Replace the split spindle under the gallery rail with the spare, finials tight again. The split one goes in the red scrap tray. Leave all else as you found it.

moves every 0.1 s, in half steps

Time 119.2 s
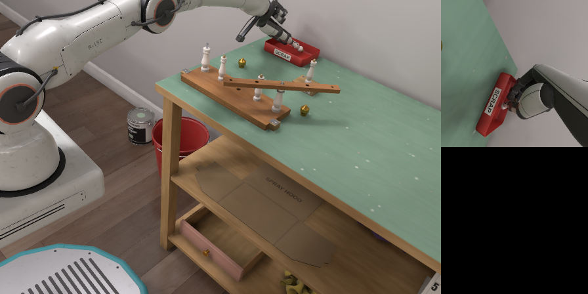C540 R574648580583554513474517595005t522552676i534575678m509583678r486561580l469559573e467586462

R498512496
hold
hold
hold
R500496498t499505499i500499500m499495498
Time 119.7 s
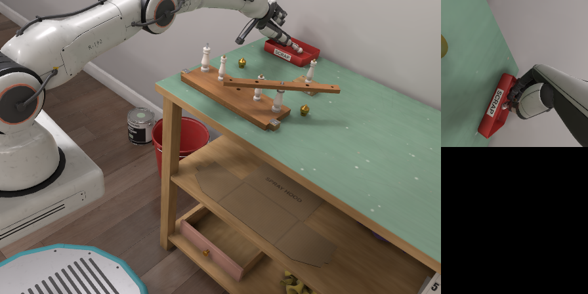C540 R574649580583554513474517595005t522552676i534575678m509583678r486561580l469559573e467586462

Rt500501500i500500501m500499500
Rt500499500i500501500m500501500
Rt500499500i500502500m501502500
Rt500498499i500503499m500502499
R498496496t500498500i500503500m500503500
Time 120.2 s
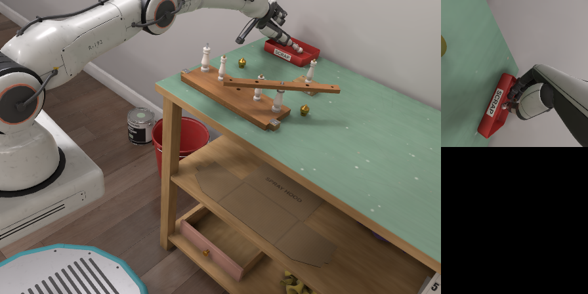C540 R574649580583554513474517595010t522550677i534578678m509585678r486561580l469559573e467587462

Rt500492500i500512500m500508500r500499502l501498503
R500492498t500488500i500516500m500511500r500497509l500498504
R500478498t500490500m500507500r500499507l501497508
R500460494r500499504l500499505
R502440480502504504500r500500503l501500504
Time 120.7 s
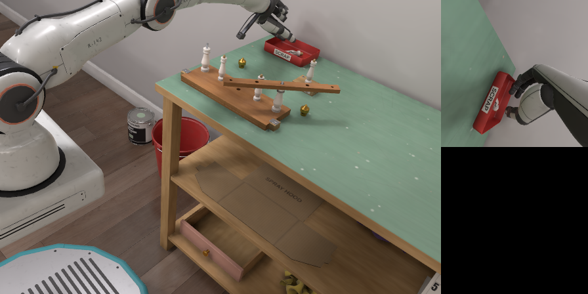C540 R574643580583554513474516595036t521538677i534595678m509595678r486558587l469556580e467584462

R507434462504510512500l501500502
R517444434510526532500r500500503l501500502
R525460408517542552500r500500503l500500502
R531470394521552560500r500500503l500500502
R531472392523558562500
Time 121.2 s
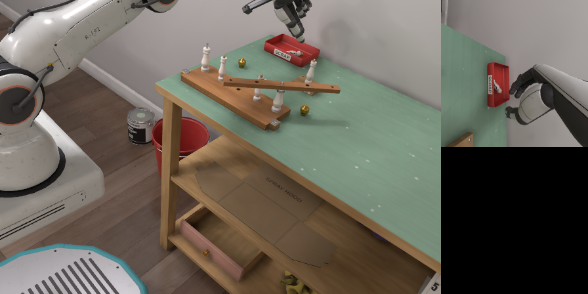C540 R578632558557582499505498600036t521537677i534595678m509595678r486558592l469556583e470570453

R531476394521560560500r500499502l501499501
R533476392521562558500l501499501
R529480398519560552500
R527482404517554546500
R521492418512542536500
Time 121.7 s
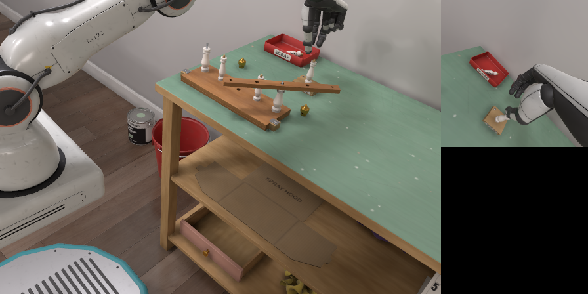C540 R584629533513599499554494584036t521537677i534595678m509595678r486557594l470555585e478567442

R517500432506532526500
R509510456500518514500
R502516480498506506500
R498514494
hold
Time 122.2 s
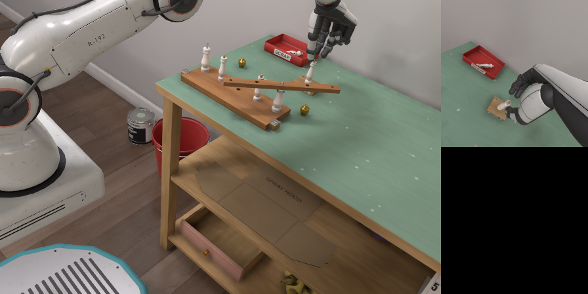C540 R586631524500600501566500575036t521537677i534595678m509595678r486557594l470555585e481568439

hold
R498498498
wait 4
R496498500
hold
hold
hold
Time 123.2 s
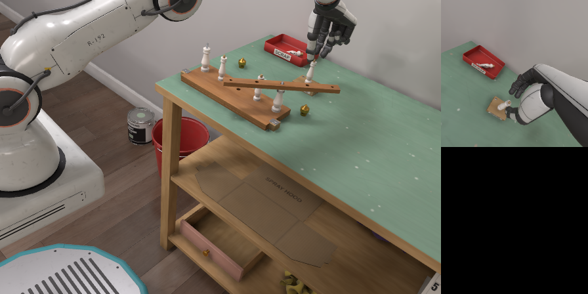C540 R586631524500600500566500575036t521537677i534595678m509595678r486557594l470555585e481568439

R498510498t500503500i500499500m500497500
R496520500t500505500i500496500m500494500
R496524500t500505500
R498520500t500504500i500496500m500494500
R498516500t500504500i500496500m500494500
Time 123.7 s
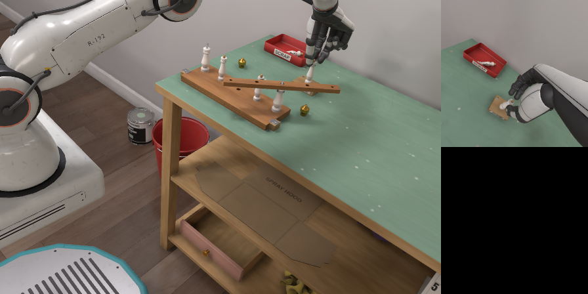C540 R585636524500600500566500575026t522543677i534591678m509589678r486557594l470555585e481568439

R498514500t500504500i500496500m500494500
R498508498t500504500i500496500m500494500
R498504498t500504500i500496500m500494500
R498500498t500504500i500496500m500494499
Rt499501500i500496500m500499499
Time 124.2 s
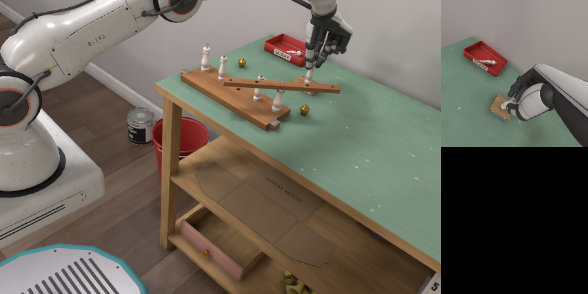C540 R585639524500600500566500575012t522548677i534584678m509579678r486557594l470555585e481568439

Rt499499500i500496500
Rt500501500i499500500m500499500
Rt501506498i499499499m500496499r500500499l500500499
Rt501509498i499499499r500500496l501500496
Rt500506498
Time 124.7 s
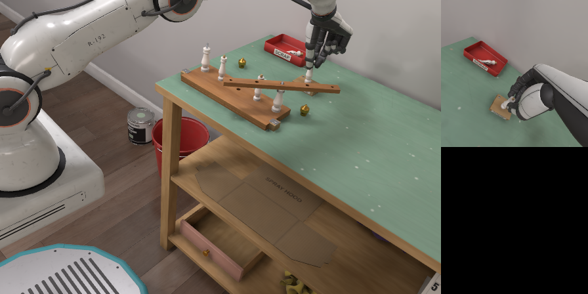C540 R585639524500600500566500575008t522551676i533583678m509577677r486557592l470555583e481568439

Rt500505499i499496499r500500496l501501496
Rt500506498i499495498m499498499r500500496l501501496
R498494498r500500496
R498490498t501507498m500497499r500501496l500501497
R498484498i499495499r500501496l500501497
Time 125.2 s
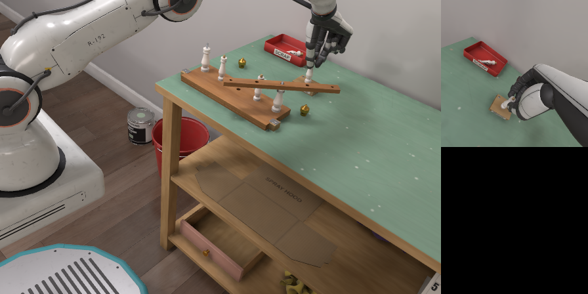C540 R585638524500600500566500575007t521552676i533583677m509576676r486557586l470557577e480568439

R498480498r500501496l500501497
R498474498t501507498r499501496l500501497
R496470498t501508498i499494498
R490458496r499502498l500501498
R478450492498496502500l500501499
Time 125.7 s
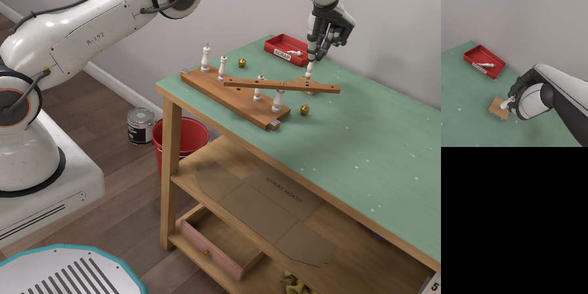C540 R585631524500600500566500575006t521552676i533583678m509575677r486558581l469558573e480566438

R452458483496486504500t501509497i499494498m499498499r500502499
R428478475494474506500t501510497i499493498m499497499r500502499
R410488469496464504500
R398492465498460504500
R392494463498458504500
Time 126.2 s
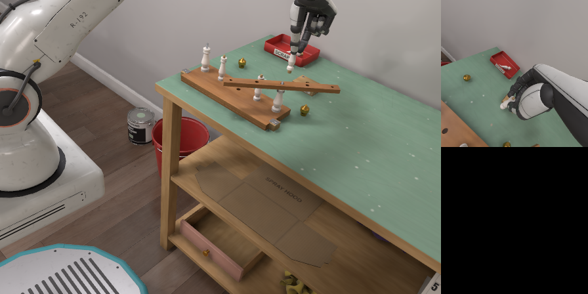C540 R568625518499600497548504587005t521553676i534583678m508574676r486561580l469559572e469546431

R394494463500456502500
R394494463504458502500
R395494461506460502500
R398498463506466502500
R410504469504474502500i498492497
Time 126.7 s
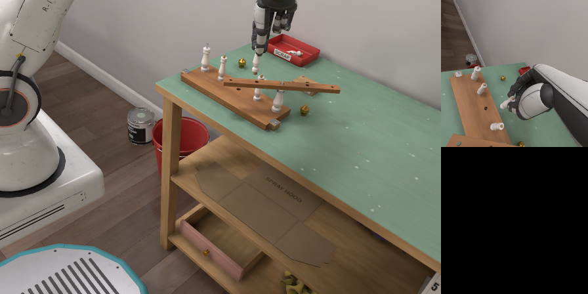C540 R537624507502600500510500600004t521553676i534583678m508574676r486561580l469559572e454530421

R440524479502484504500
R470542490
R490542494498498506500m501500500
R496524498
R498510498
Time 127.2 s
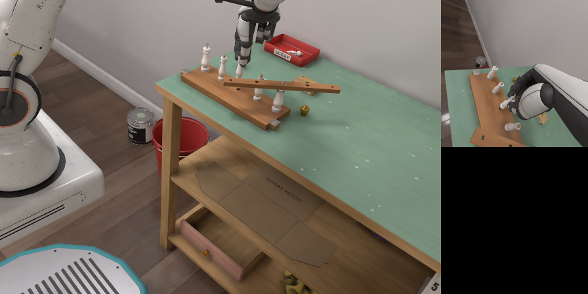C540 R529632504500600500502500600005t521552676i534583678m509574676r486561580l469559572e453528420

R498504498
hold
hold
hold
R504506496508500500500
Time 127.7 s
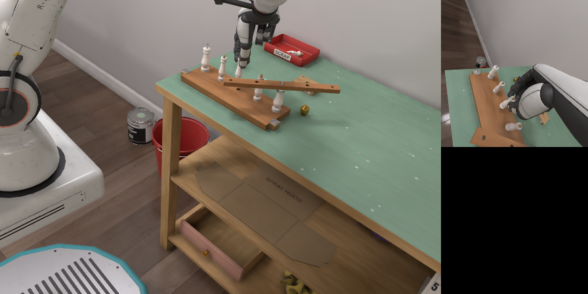C540 R529633504500600501502499600005t521552676i534583678m509574676r486561580l469559572e453528420

R510514492514500500500
R510514492
R502508496
R498506500
R498506498
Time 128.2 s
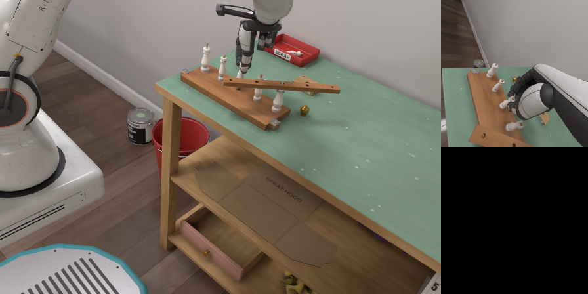C540 R530636504499600506502494600005t521552676i534583678m509574676r486561580l469559572e455529419

R498504498
hold
hold
hold
R500502500
R500506500
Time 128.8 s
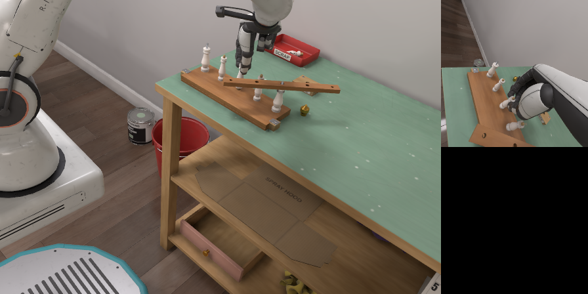C540 R530637504500600506502494600005t521552676i534583678m509574676r486561580l469559572e455530420

R498508498i498491497m500500501
R498508498
R498506498
R498504498
hold
hold
